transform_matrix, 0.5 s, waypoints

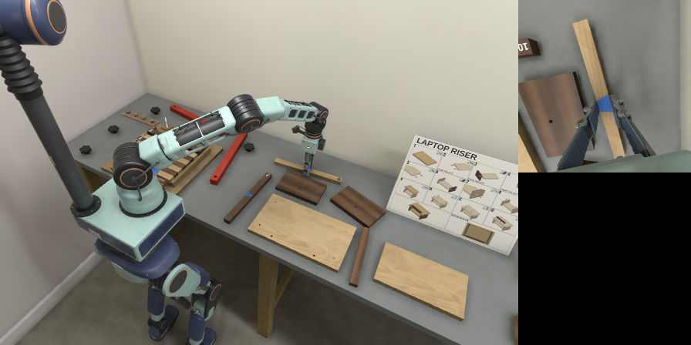R 599 -349 24, 0 0 -100, 100 7 0, 25. Base. Camera -433 -669 991, 64 35 -68, 49 -87 2
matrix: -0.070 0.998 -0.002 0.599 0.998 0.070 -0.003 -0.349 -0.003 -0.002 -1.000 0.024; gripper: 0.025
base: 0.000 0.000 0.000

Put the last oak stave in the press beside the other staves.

matrix: -0.070 0.998 -0.001 0.599 0.998 0.070 -0.004 -0.349 -0.004 -0.002 -1.000 0.054; gripper: 0.016
base: 0.000 0.001 0.000
